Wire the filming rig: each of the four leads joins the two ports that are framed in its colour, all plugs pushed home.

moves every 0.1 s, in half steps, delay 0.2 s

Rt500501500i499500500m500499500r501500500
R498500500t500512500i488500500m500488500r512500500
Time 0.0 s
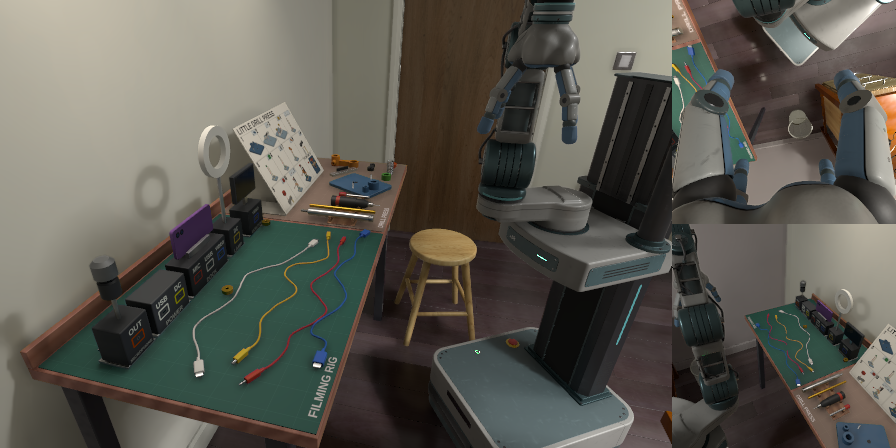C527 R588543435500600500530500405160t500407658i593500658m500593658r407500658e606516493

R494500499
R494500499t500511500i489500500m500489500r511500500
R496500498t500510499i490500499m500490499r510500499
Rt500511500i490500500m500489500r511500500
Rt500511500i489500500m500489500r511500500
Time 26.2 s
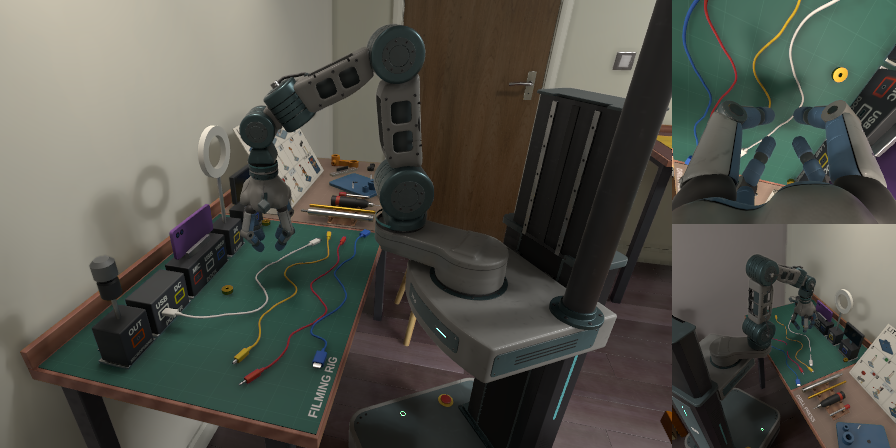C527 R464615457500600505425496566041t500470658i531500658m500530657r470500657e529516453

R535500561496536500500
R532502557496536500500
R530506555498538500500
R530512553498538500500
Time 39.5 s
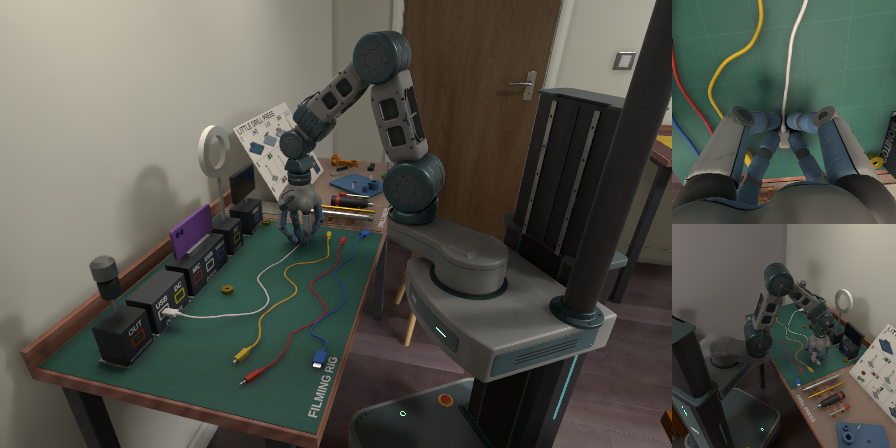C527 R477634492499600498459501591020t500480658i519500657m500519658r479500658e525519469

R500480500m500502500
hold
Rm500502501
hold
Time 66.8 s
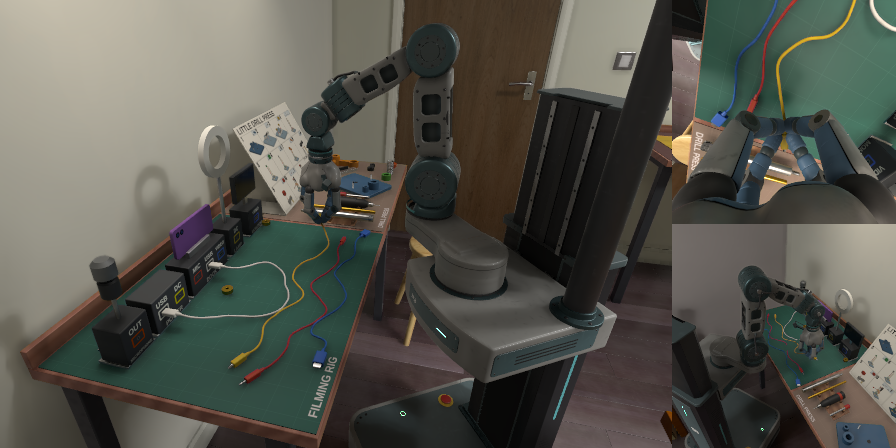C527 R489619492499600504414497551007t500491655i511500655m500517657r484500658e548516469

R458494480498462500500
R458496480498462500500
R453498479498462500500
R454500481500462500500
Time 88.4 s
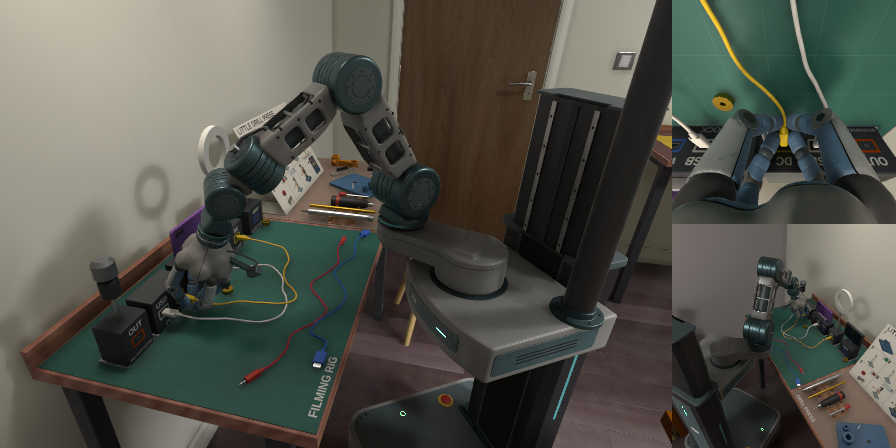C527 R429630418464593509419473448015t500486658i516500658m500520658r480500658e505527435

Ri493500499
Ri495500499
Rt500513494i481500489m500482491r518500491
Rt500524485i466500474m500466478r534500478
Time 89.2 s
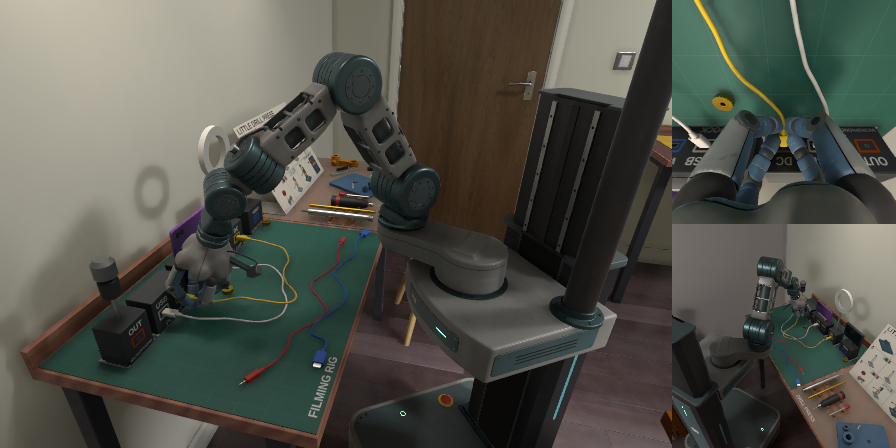C527 R429629418463593509419473448008t500489656i509500656m500516656r483500656e505527435

R490502503t500527482i461500467m500461470r540500470
R486502503t500528480i460500464m500460467r541500467
R482502504m500460468
R480502504
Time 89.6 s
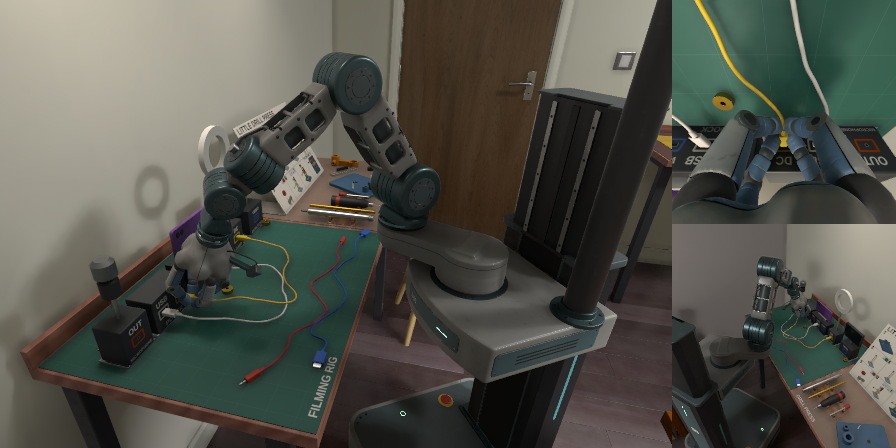C527 R429630418464593510419474448008t500489656i509500656m500516656r483500656e505527435

R478502504r541500468
hold
hold
hold
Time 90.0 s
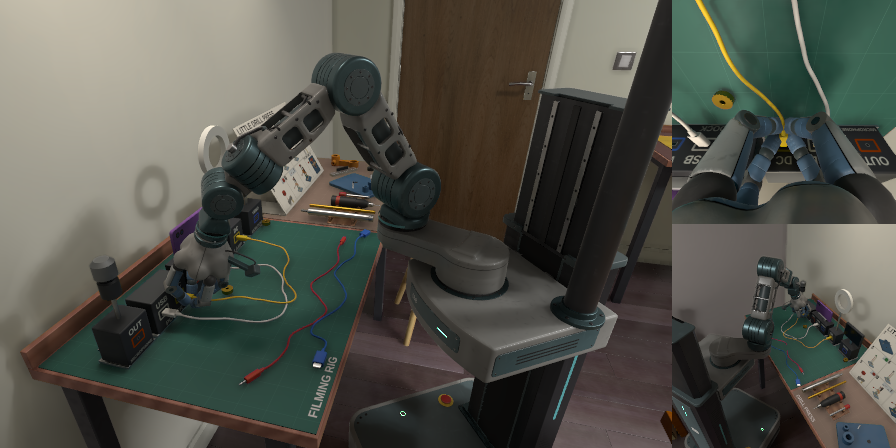C527 R428629418464593510419474448007t500489655i509500656m500516656r483500656e504527435

hold
R494502503
R500502500
hold
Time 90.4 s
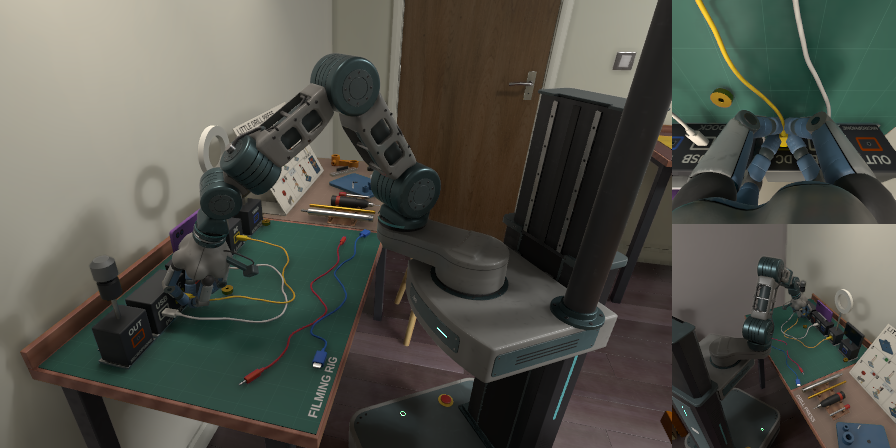C527 R427630418464593510419474448007t500489655i509500656m500516656r483500656e504527435

hold
R502502500t500527481i461500465m500461469r540500469
Rt500518488i472500477m500470479r531500479
Rt500499497i496500494m500492494r509500494
R504500500t500485502i515500501m500509501r492500501
R508492499499500492500t500483502i518500502m500511502r490500502
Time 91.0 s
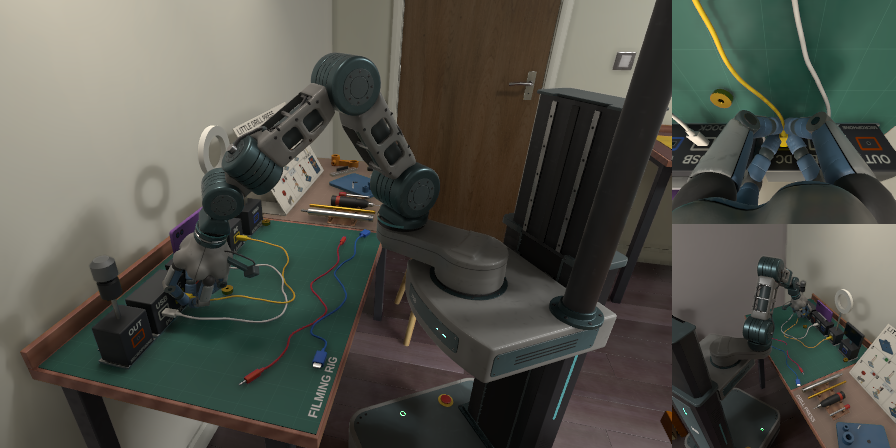C527 R428630418463592510419473448008t500489656i509500656m500516656r483500656e505527435

R516480496497500486500t500484503i520500503m500512503r490500502
R521468494494500481500t500494501i511500502m500507502
R525464493493500477500i503500500m500502500r498500500
R523470493494500479500t500502500i498500500m500499500
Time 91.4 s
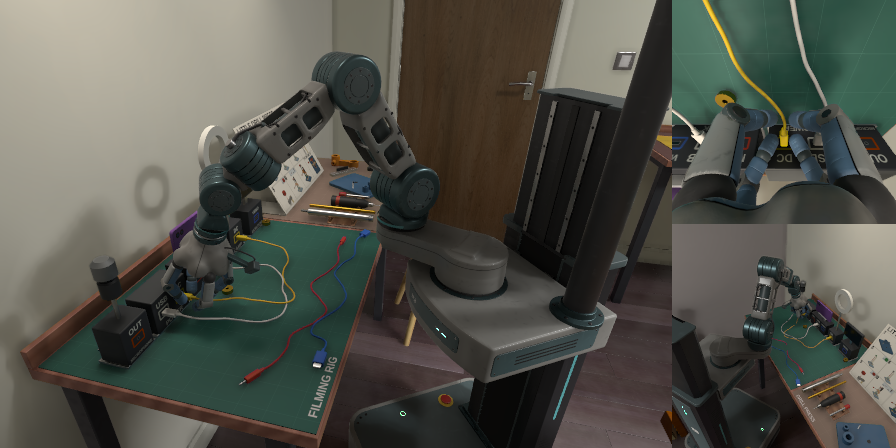C527 R430627418469595508417478448036t500472657i527500657m500527657r473500657e506526437

R519480494496500484500r501500500
R512490497499500490500r501500500
R504496500500500496500
R500500500
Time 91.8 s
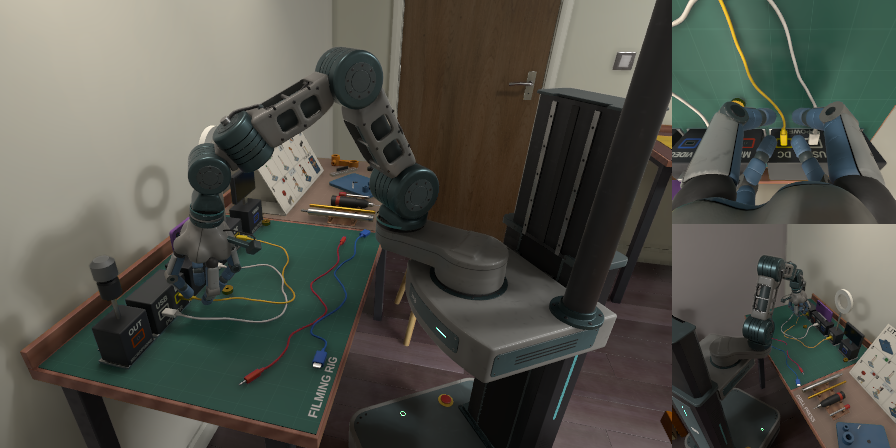C527 R435621416482598505415487449035t500473658i527500658m500527658r472500657e506525438

hold
R500498500500498500500t500495500i505500500m500504500r496500500
R504490498500492500500
R512480495500486498500t500496500i504500500m500504500
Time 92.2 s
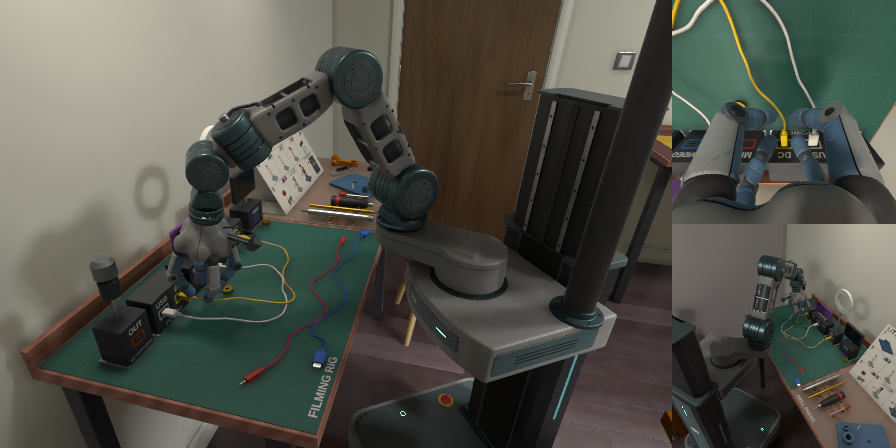C527 R435621416483598505415488449035t500473658i527500658m500527658r473500657e506525438

R525474489500476496500
R535474486500468496500
R542480483499466494500
R548488479499464494500
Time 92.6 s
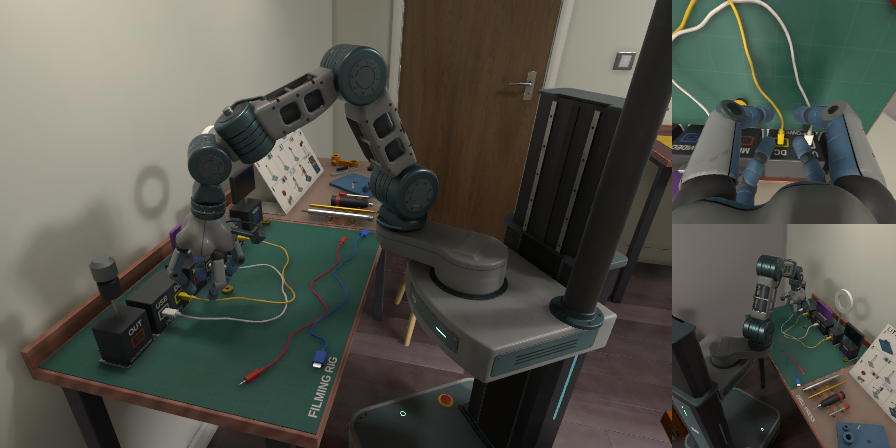C527 R439617415484599502423489438044t500468658i531500658m500531658r469500657e510522440

R552494476499464494500
R554496478501464494500
R556498478501464494500
R556500476501464494500
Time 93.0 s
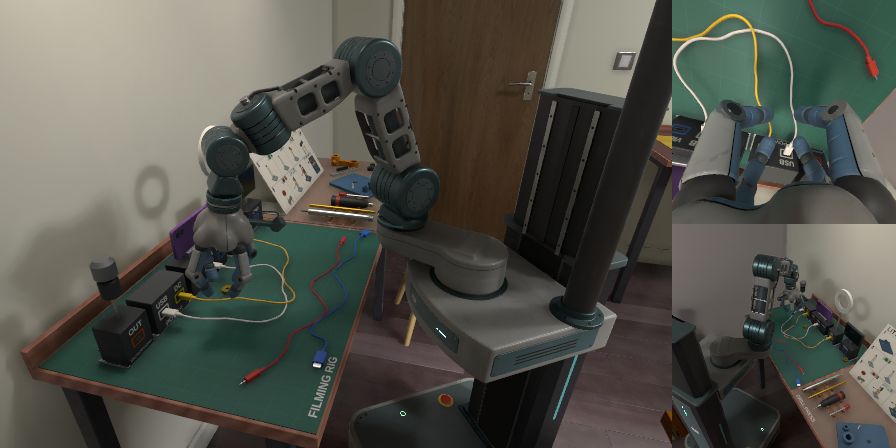C527 R450615410488599498441491420044t500468658i531500658m500531658r469500657e517520442

R556500476501464494500
R554500476501464494500
R554500476501464494500
R556500476504464496500
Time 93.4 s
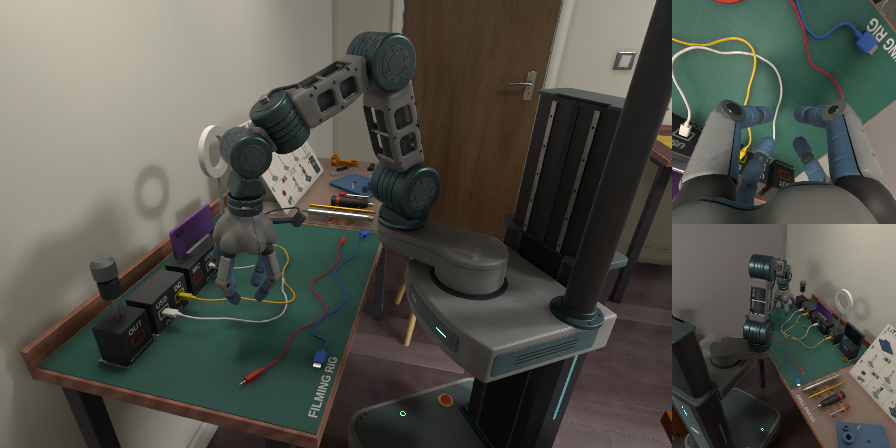C527 R461615405492600497464494407044t500468658i531500658m500531658r469500657e522518443

R556500476504464496500
R556500474504464496500
R554502476503464494500
R552504476504464496500
